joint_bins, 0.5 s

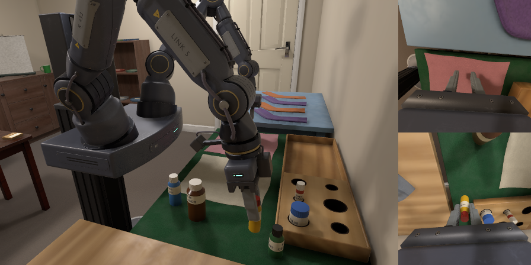R joints -2 38 -18 100 -13 28 -2, 514 -293 98, 20 0 -98, 0 100 0, 22. L joints 27 33 8 115 -45 34 -73, 392 323 59, 0 0 -100, 100 -2 0, 28. Torso joints 513. Base. Camera 559 -694 418, -33 87 -37, 94 34 -4

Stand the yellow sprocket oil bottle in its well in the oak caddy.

90 147 128 82 131 168 162 35 128 128 128 128 128 128 128 65 128 128 128 128
